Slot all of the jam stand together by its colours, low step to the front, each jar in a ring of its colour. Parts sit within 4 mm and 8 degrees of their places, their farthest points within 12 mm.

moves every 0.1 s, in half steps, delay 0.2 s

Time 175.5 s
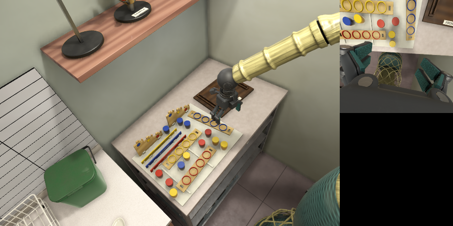C551 R532711407499600500583501555112e631589383

hold
B501500506
B504500520
R497500500 B507500537
R493502498 B510500551
B512501559
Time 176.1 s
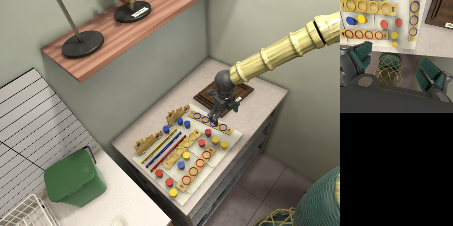C551 R527711404499600500581501559112e628589384

B512501560
B510501552
B508500539
B505500521
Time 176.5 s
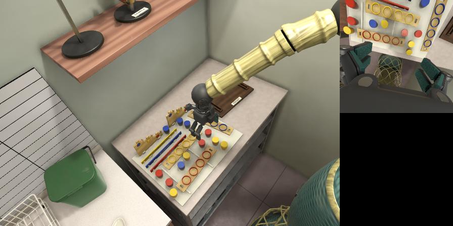C551 R503711388500600500570500572112e607589386

hold
R506498503
hold
hold
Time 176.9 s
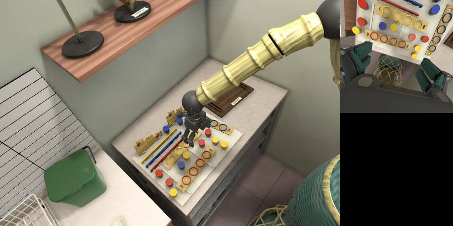C551 R496711382500600500566500575112e598589386

hold
R499500499
hold
hold
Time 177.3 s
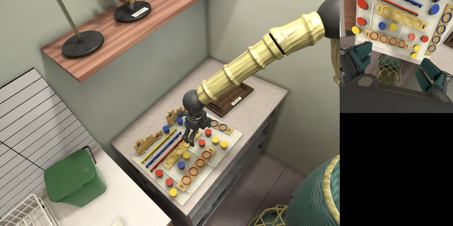C551 R497711382500600500566501575112e599589386

hold
hold
Re494492473
Re489484446
Re486482437
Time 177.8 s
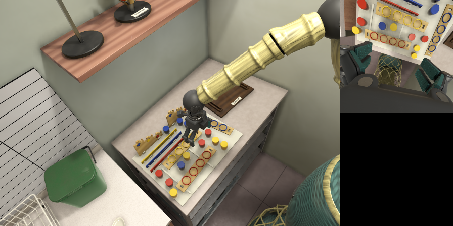C551 R497711382500600499566501575112e599589386

Re486486437
Re486488440
hold
hold
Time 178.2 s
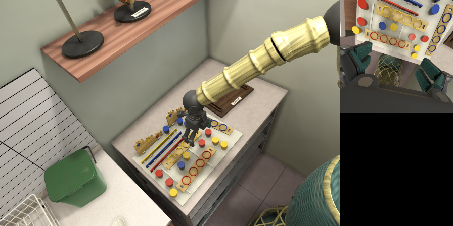C551 R497711382499600500566501575112e596585374

hold
R501498501
R497486506500498500500
R494476514500494500500
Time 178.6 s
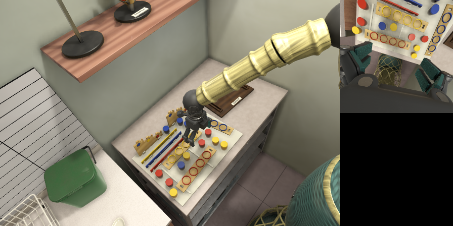C551 R497711383499600500566501575112e595585369

R487482536500482500500
R480494558500470500500
R475506571500464500500
R475516571500462500460
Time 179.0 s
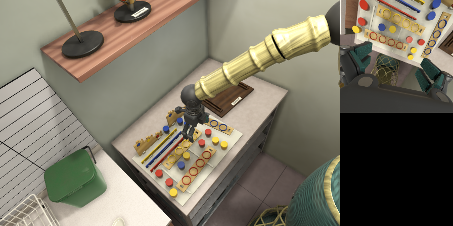C551 R495707388499600500558501582112e596585373

R474520567500462500460
R474520567501462499460
R474522567501462499460
R474522567501462501460
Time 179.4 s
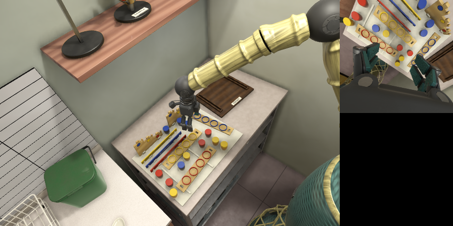C551 R489711403500600499532501595075e593592389

R475522565501464501470
R477522567501464501500
R475522565500462500500
R474522567500462500500
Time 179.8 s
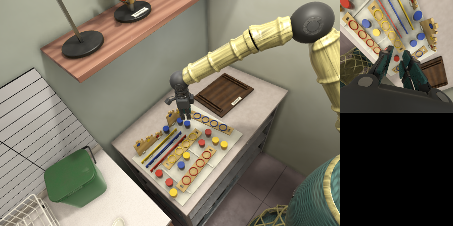C551 R483716418500600500504500600026e590602402

R475522568501462501500
R477522567501462501500
R475522565501462501500e488554549
R475524565501464501500e488556546
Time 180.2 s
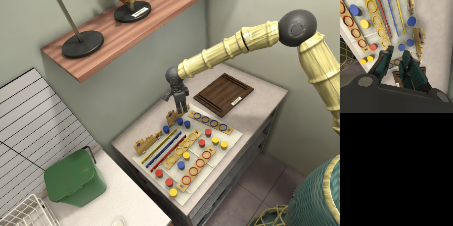C551 R478720433500600500475500597026e587612414

R477526567500464500500
R475528565500462500500
R476532560501464501500
R479534554501466501500
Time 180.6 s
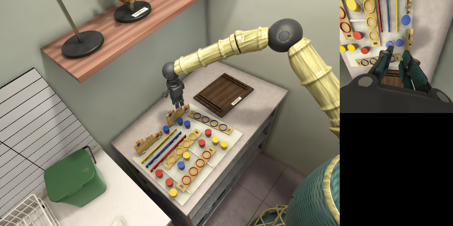C551 R472726448500600499448501586026e583625424

R484536542501472501500
R490538528501480501500
R495534512
R499526501
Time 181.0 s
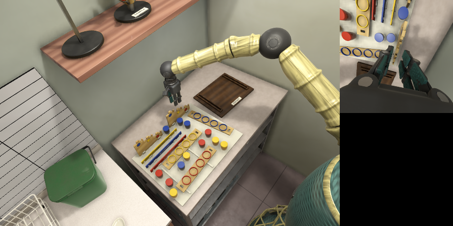C551 R468734459500600499430500571026e579637430

R499514499
hold
hold
hold
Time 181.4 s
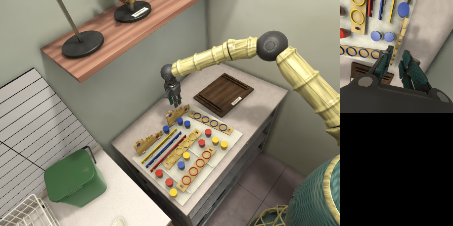C551 R467739460499600500428500570025e578640432

R499512496500498500500
R497526494
R499552496e492524510
R500572500e491534514
R500578500e487538512
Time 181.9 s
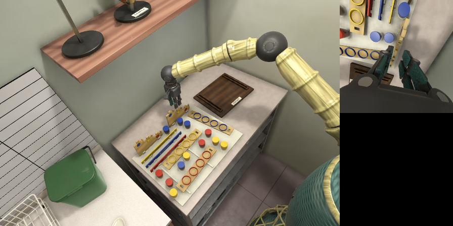C551 R467741459499600500428500569025e577641432

R500568500
R500550497
R500532497
R500514500
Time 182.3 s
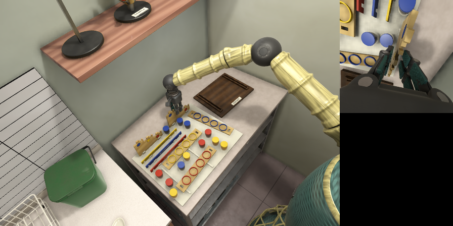C551 R467757459500600500428500569025e574649434

hold
hold
R500498497500498500481
hold
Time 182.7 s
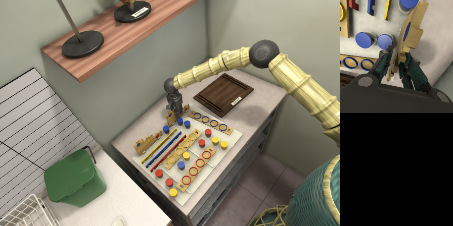C551 R467761459499600500428500569026e573651435

hold
hold
R500490500
R500474500501500501497
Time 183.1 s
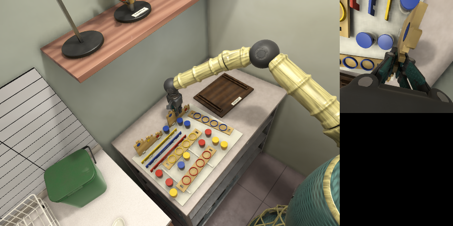C551 R467761459499600500427500568008e573651435

R507450505501504501504
R519428512500510500500
R537426523499520499500
R556442535499530499500e553458511
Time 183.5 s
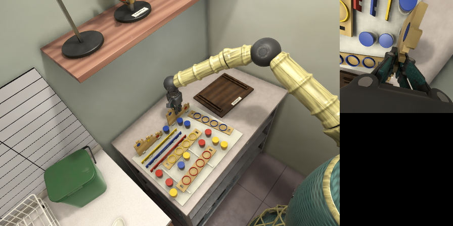C551 R468756460499600500428499569008e575647434

R570462548500536500500e561464517
R577476552500536500500
R578486554499536499500
R577492552500536497500
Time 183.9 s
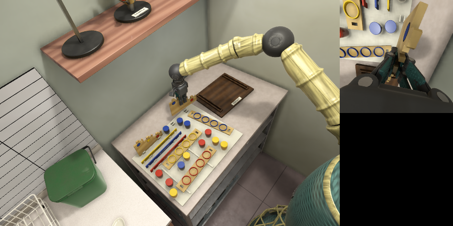C551 R479743467499600500444499583008e586638436

R578498551501536499500
R579500552500538500500e554484516
R579502552500538500500e553488517
R579502552500536500500e547488514
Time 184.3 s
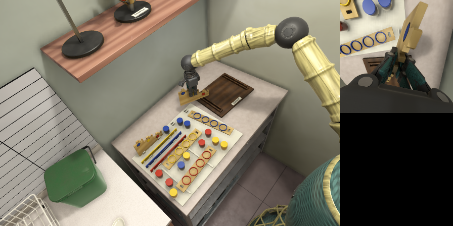C551 R496742479499600501468499595008e598632439

R578502551501536499500e548488511
R578502551501536499500e545492511
R579502552499536499500
R579502552499536499500
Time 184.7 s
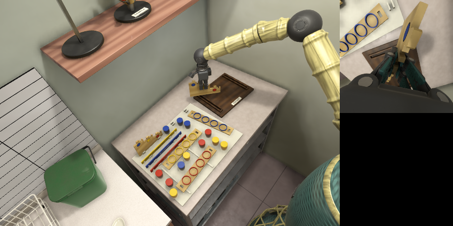C551 R513742491499600500497499600008e609630442

R577502552500536500500
R577502552501538499500
R578500551501538499500
R577502549501536499500e541500509
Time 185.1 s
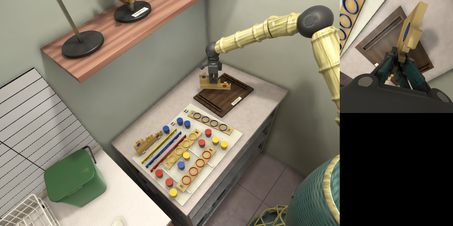C551 R531743503499600500524500597008e619628444

R578502551500536500500e542504511
R579504552500536500500e535504509
R577508552500536500500e531506510
R573514548501536499500e525508510
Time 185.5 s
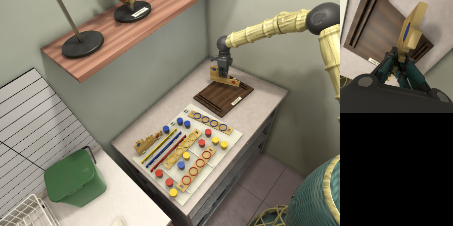C551 R548744515499600500551500586008e628628446

R563522540501530499500
R547532531501522499500
R527532518501514499500
R510528505500506500500
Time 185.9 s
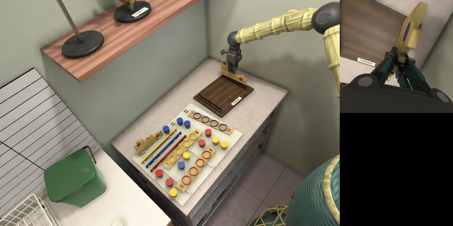C551 R564747526499600500571500570008e634630448

R501518499
R500508497
hold
hold
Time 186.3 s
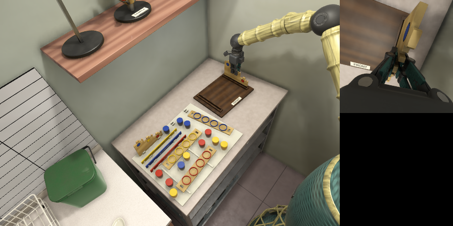C551 R567754528500600500576500565008e634633450

R499498499
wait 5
R497496497
hold
hold
hold
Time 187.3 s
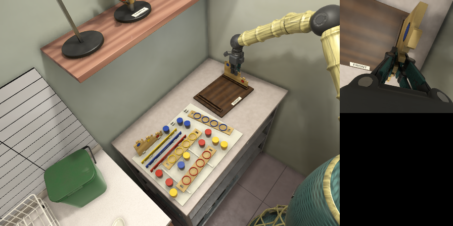C551 R567754528500600500575500566008e634633450

R497496497
R493494495499500501500
R493492495
R494494497499500501500
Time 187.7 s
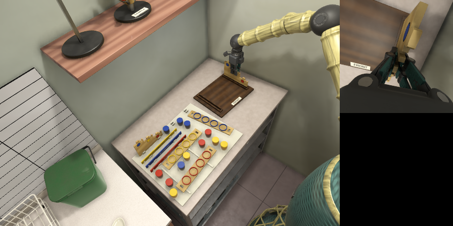C551 R567754528499600500575500566008e634633450

hold
hold
hold
hold
hold
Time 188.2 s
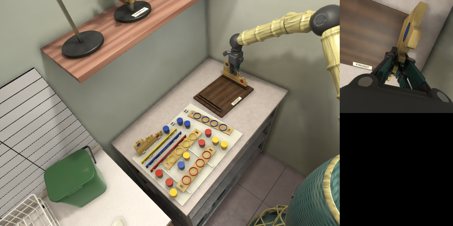C551 R566753528499600499575502566008e634633450

R504496502
R507496505
R504496504
R503498503
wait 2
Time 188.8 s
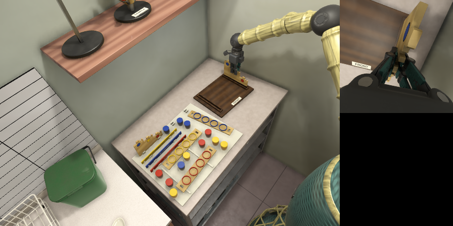C551 R567753529499600499575502566008e635633450

hold
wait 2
R495504494501500501500
R492508491
R496510493
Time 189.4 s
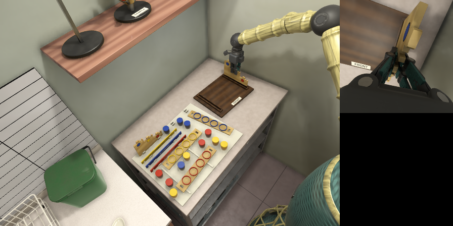C551 R567753529498600499575502566008e635634450

R497508497
R499512499
R501514499499500499500
R501520499
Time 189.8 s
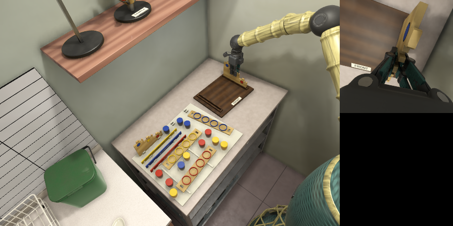C551 R566755528498600499575502566008e634634451

R501528499
R503536500
R503540500
R503534500
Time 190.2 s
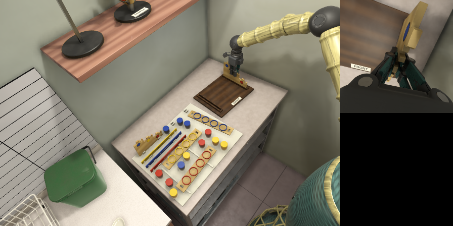C551 R566756528498600500575501566008e633635451

R503526500
R503524500
hold
hold
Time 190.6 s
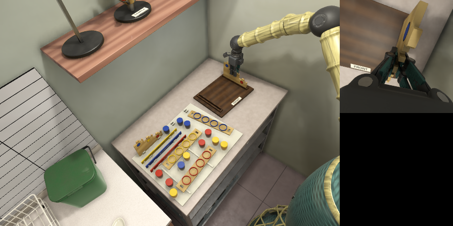C551 R566756528498600500575502566008e633634451

R503528500
R503532500e502518511
R503540500
R503548500
R506556500
R506556500
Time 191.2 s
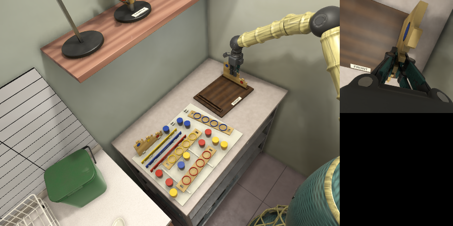C551 R566756528498600500575501566008e634635451

R503534500
R503510500
R501506499
R501504499
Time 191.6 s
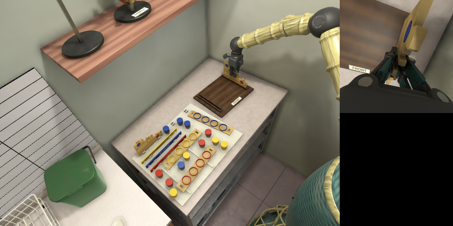C551 R566758528498600500575502566008e634636452

hold
hold
R501508499
R503512500
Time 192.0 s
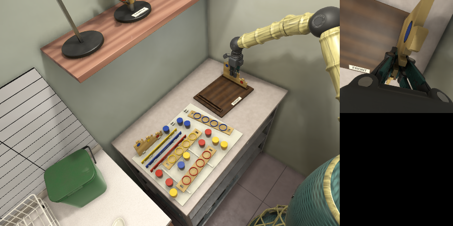C551 R566758528498600500575502566008e634636452

R503518500
R503526500
R503534500
R503540500
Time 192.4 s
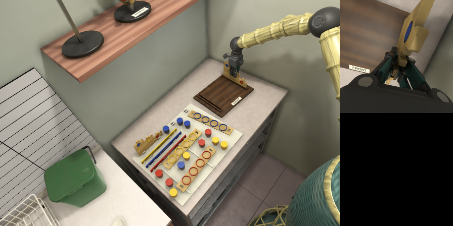C551 R566758528498600500575502566008e634636452

R504546499
R506548500
R503528500
R503502500
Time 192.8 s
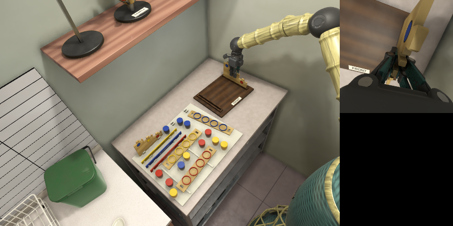C551 R566759528498600500575502566008e633636452

R501498499
R501498499
hold
hold
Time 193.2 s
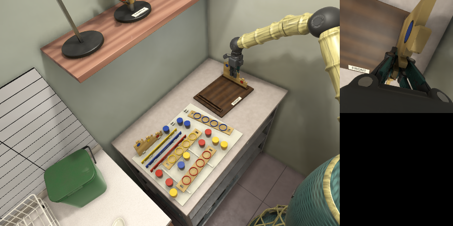C551 R566759528498600499575502566008e633636452

hold
hold
R499496499
R499492499
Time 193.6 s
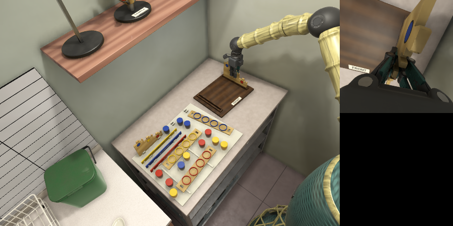C551 R566759528498600499575502566008e633636452

R501490501
R504490502503500500500
R504494502
R503496503
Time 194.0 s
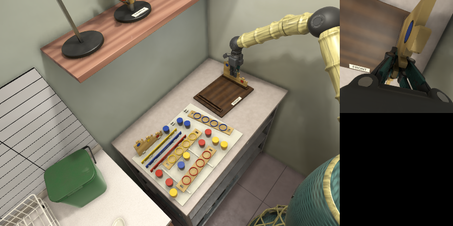C551 R567757528499600499575502566008e633635451

R501498501501500499500
hold
hold
hold
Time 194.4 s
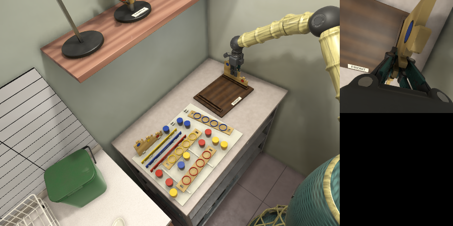C551 R567757529499600500575501566008e633635451

hold
R499504499501500501500
R499508499
R501508499
R501508499
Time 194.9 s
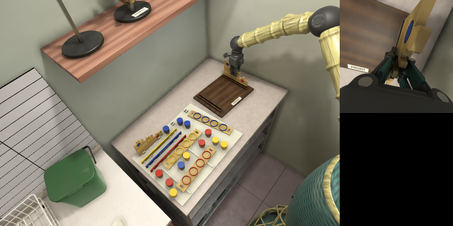C551 R567757529499600501575501566008e633635451

R499510499
R499514499
R500516500
R501520499e502516509
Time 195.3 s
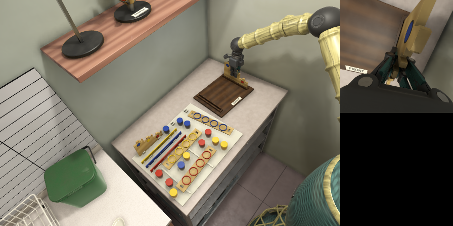C551 R567760529498600501576501566008e633636452

R501520499
R501516499500500500500
R500508497
R500500497
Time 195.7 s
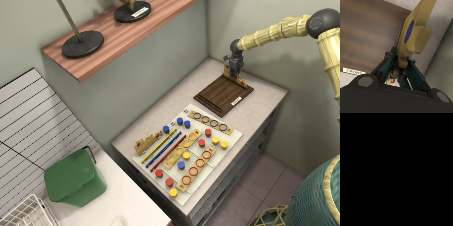C551 R567763529499600501575501566008e633638453

R500498497
hold
hold
R499498499499500499514
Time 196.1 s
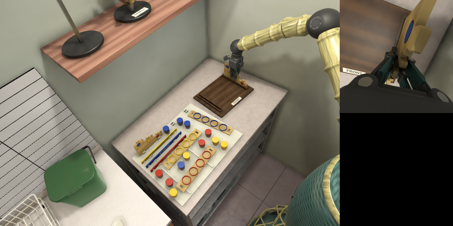C551 R567763529498600501575501566008e633638453

hold
hold
hold
R500490497
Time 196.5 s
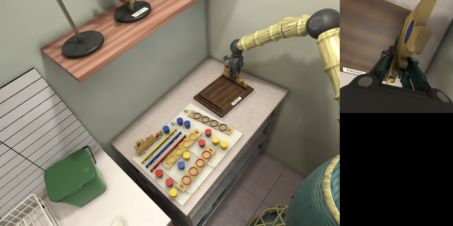C551 R567763529499600500575501566022e633638453

R500472497
R499446499
R499418499
R490402492500498500500
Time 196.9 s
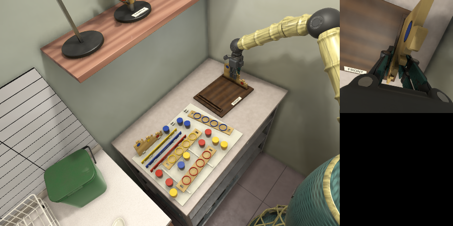C551 R567760529499600500575501566022e633636452

R478400482500492500500e514456474
R459412467500484500500e504460475
R440430454500478500500e487466474
R427450442499474499508e473472476
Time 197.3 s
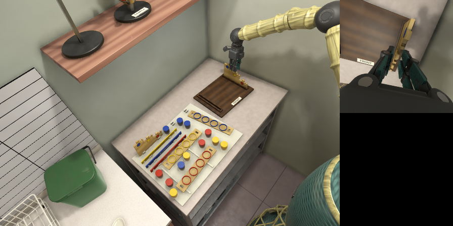C551 R565741527498600500574501568022e636627447

R418464436499472499500e467478478
R416476433500472500500e464484481
R417486432500474500500e461488484
R417490432500474500500e457492485
